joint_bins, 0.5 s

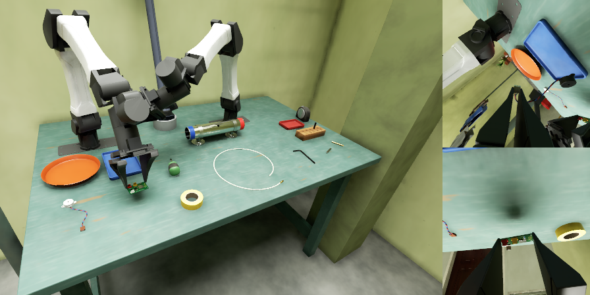R joints 17 -1 124 25 97 7, 392 -211 766, 53 5 -84, -13 99 -3, 49. L joints 58 16 100 14 52 16, 209 -156 853, -20 -84 -51, 79 17 -59, 9. Camera 922 -287 1199, -72 46 -52, 49 87 9

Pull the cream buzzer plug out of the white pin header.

136 144 147 93 145 161 149 155 123 129 132 175 181 15
